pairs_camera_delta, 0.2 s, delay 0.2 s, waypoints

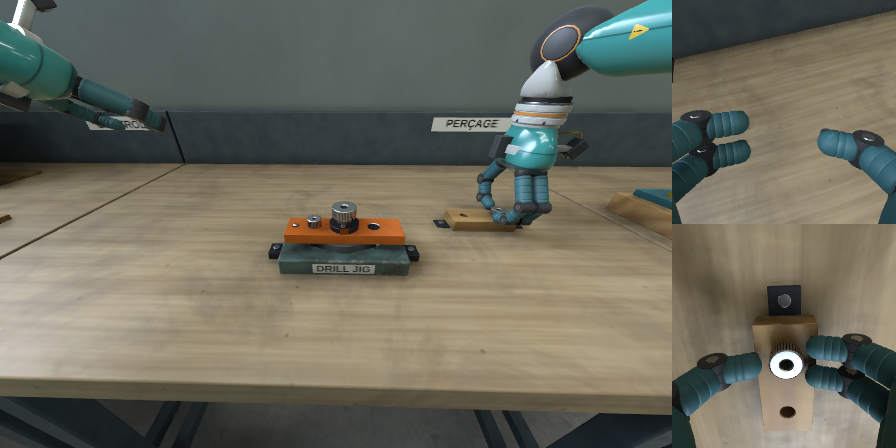R 279 -15 394, -1 85 53, 0 53 -85, 29, tips 0 -24 129, 12 22 130, -12 22 130. L -284 -146 326, 21 8 97, 94 25 -22, 45, tips 0 32 129, 12 -31 130, -12 -30 130. Base. Head 0 32. Camera 1065, 0 -85 -53

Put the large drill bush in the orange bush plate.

R: position x=+0 y=+1 z=+1 grip=-9 thumb thumb_x=+0 thumb_y=+4 thumb_z=+0 index index_x=+0 index_y=-5 index_z=+0 middle middle_x=+0 middle_y=-5 middle_z=+0 | L: position x=+0 y=+0 z=+0 rotation rx=-0.5 ry=-0.1 rz=+0.1 grip=+1 thumb thumb_x=+0 thumb_y=+1 thumb_z=+0 index index_x=+0 index_y=+0 index_z=+0 middle middle_x=+0 middle_y=+1 middle_z=+0 | base forward=+0 left=+0 turn_left=+0.0 | head pan=-0.9 tilt=-1.0
